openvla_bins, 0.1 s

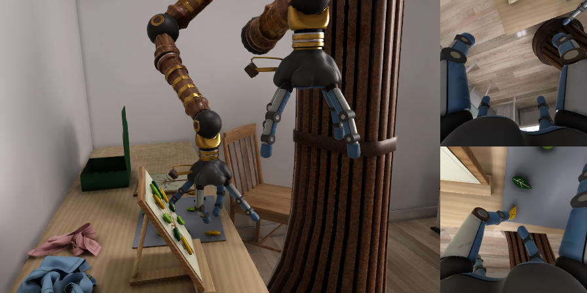R -27 209 1151, 3 97 24, 47 -23 85, 33, tips 0 -26 179, 146 0 158, 0 26 179, -146 0 158. L 174 -13 765, 3 97 23, -60 -16 78, 195, tips 0 110 179, 110 0 179, 0 -110 179, -110 0 179. Base. Camera 545, -3 -97 -23

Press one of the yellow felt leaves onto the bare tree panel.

129 130 126 128 128 128 43 128 128 128 128 128 128 128 128 128 128 128 128 128 128 128 128 128 128 255 128 128 128 128 128 128 128 128 128 128 128 128 128 128 128
